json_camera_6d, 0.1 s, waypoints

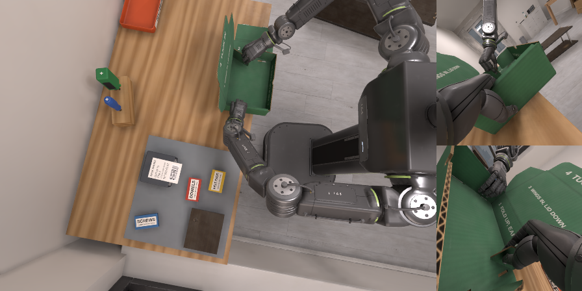R 114 -350 1063, -40 16 90, -72 55 -42, 0, tips 6 26 104, 15 36 103, 5 39 50, -9 37 47, -18 35 43. L 95 -147 1052, 5 -12 99, -26 96 12, 4, tips 13 -30 103, 18 -47 105, 4 -47 104, -10 -52 101, -23 -47 91. Base. Camera 1865, 2 -13 -99
{"right": {"position": [0.114, -0.350, 1.063], "rotation": [0.564, 0.818, 0.109, -0.721, 0.553, -0.418], "gripper": 0.000, "thumb": [0.006, 0.026, 0.104], "index": [0.015, 0.036, 0.103], "middle": [0.005, 0.039, 0.050], "ring": [-0.009, 0.037, 0.047], "little": [-0.018, 0.035, 0.043]}, "left": {"position": [0.095, -0.147, 1.052], "rotation": [0.966, 0.259, -0.015, -0.256, 0.959, 0.125], "gripper": 0.004, "thumb": [0.013, -0.030, 0.103], "index": [0.018, -0.047, 0.105], "middle": [0.004, -0.047, 0.104], "ring": [-0.010, -0.052, 0.101], "little": [-0.023, -0.047, 0.091]}, "base": [0.000, 0.000, 0.000]}

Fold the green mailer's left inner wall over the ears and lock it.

{"right": {"position": [0.110, -0.350, 1.059], "rotation": [0.576, 0.813, 0.088, -0.719, 0.555, -0.418], "gripper": 0.000, "thumb": [0.007, 0.025, 0.104], "index": [0.015, 0.038, 0.102], "middle": [0.005, 0.038, 0.052], "ring": [-0.009, 0.036, 0.047], "little": [-0.018, 0.034, 0.043]}, "left": {"position": [0.092, -0.147, 1.052], "rotation": [0.968, 0.252, -0.016, -0.247, 0.959, 0.141], "gripper": 0.000, "thumb": [0.013, -0.048, 0.096], "index": [0.017, -0.036, 0.100], "middle": [0.004, -0.043, 0.102], "ring": [-0.010, -0.052, 0.101], "little": [-0.022, -0.047, 0.092]}, "base": [0.000, 0.000, 0.000]}
